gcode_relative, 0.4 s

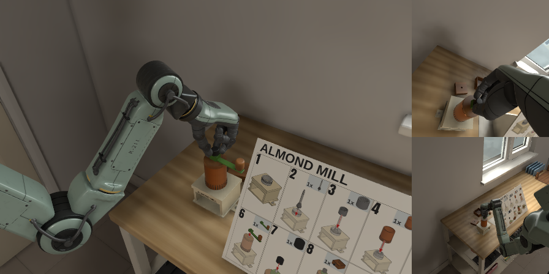R 573 -267 192, 1 0 -100, 89 -46 0, 12, tips 19 40 149, 31 70 150, 8 71 151, -13 52 68. Camera 24 -589 727, 66 42 -62, 49 -87 -6

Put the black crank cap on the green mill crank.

G91 G1 X0.0 Y-0.1 Z0.0 A0.0 B0.0 C0.0 S15.1
M100 (thumb) -0.1 -4.1 0.4
M100 (index) 0.1 4.0 0.1
M100 (middle) 0.1 2.9 0.5
